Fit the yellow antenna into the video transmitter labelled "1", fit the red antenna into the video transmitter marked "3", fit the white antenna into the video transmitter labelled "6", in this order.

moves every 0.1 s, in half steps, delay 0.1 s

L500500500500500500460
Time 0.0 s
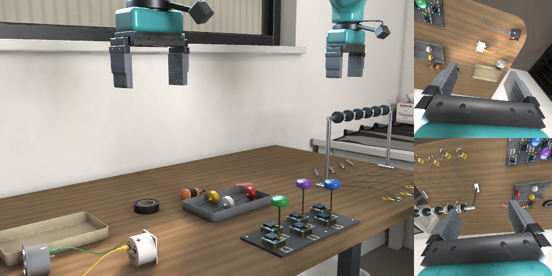C510 R588507516500600500426500432094 L479506417500600500427500432094

L502504505500496500460
L503508512500492500460
L506514520501486503460
L507520528503478504460
L509526537503472504464
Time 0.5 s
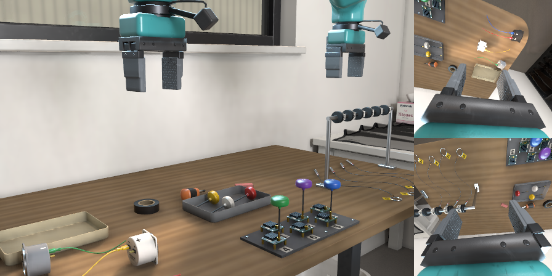C510 R588507516500600500426500432094 L480508420499600500432499426058

L511536547503468504500
L514544555503464504500
L515548562502462505500
L518552570502464505500
L519558573503464504500
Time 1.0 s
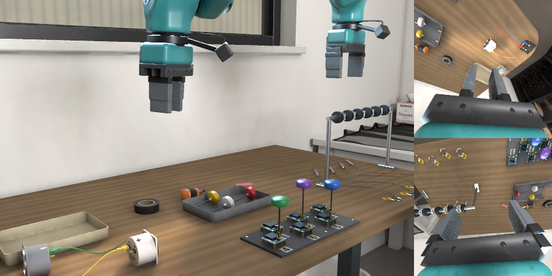C510 R588507516500600500426500432094 L483519435495600501460499408027

L520562576503464504500
L520564580504462506500
L520564580504462506500
L521564581503464504500
L521566581503464504500
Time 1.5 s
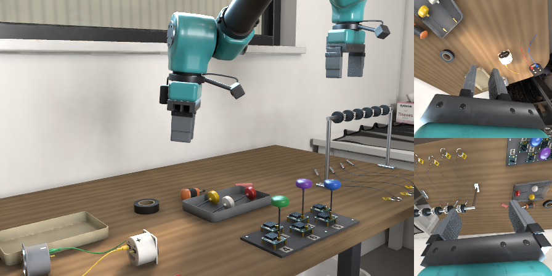C510 R588507516500600500426500432094 L489536456490600501494500400027

L520566580505462504500
L520566580504462506500
L519566577502464505500
L520562574503464504500
L519560573505464504500
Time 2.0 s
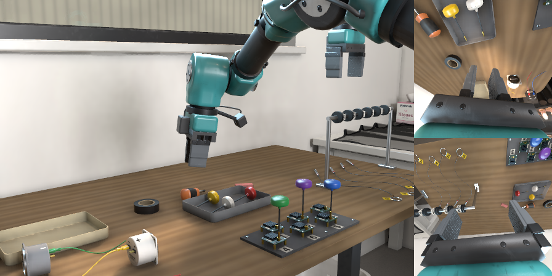C510 R588507516500600500426500432094 L495556479486599499532503405027

L516556565504464506500
L514554560502464505500
L512544550503468504500
L511538538503472504500
L506526525503478504500
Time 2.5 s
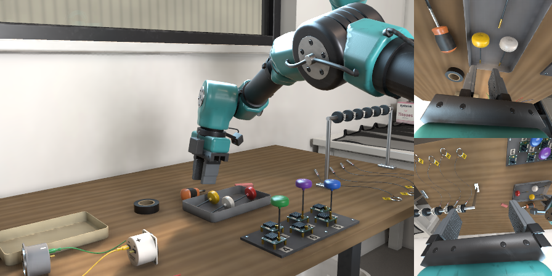C510 R588507516500600500426500432094 L499568493483598496558507419027

L504522520501484503500
L501514512501490503500
L501512507
L498506504
hold
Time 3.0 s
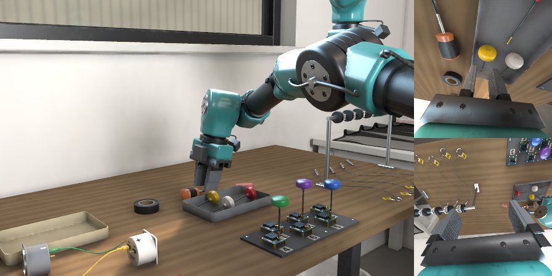C510 R588507516500600500426500432094 L500573497482598495566509426027

hold
L500502500500500500487
L497512496
L493522492
L490530493500498500500
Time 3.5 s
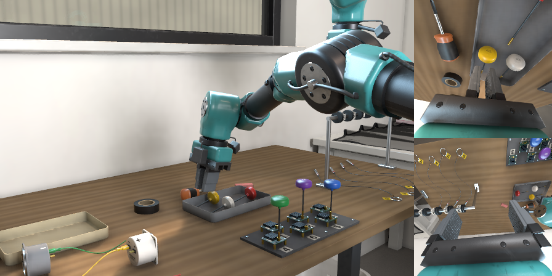C510 R588507516500600500426500432094 L499575497482598495566509426014

L491534496
L495532497
L496526498
L498518499
L498512499
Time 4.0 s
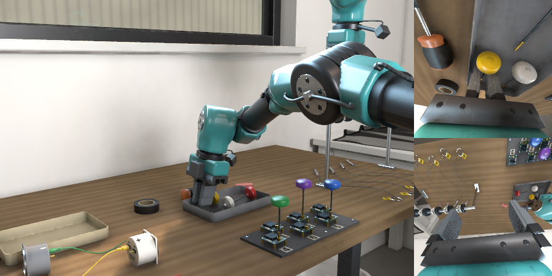C510 R588507516500600500426500432094 L497583496482598495567509426014

hold
hold
L500500500500500500486
hold
hold
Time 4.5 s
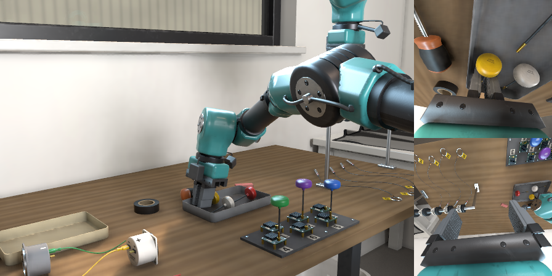C510 R588507516500600500426500432094 L497584496482598495567509426006

hold
hold
hold
L500488500501500498500
L502478501502502496500
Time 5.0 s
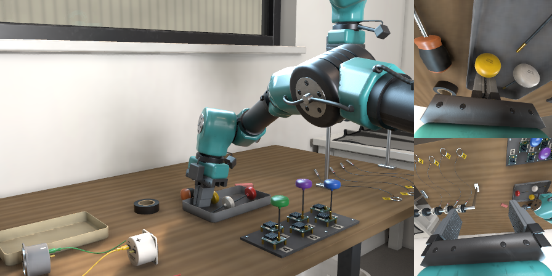C510 R588507516500600500426500432094 L497583496482598495567509426002

L504474500504504491500
L510476498507506486500
L513474491510508478500
L520474485512508475500
L526476477514510471500
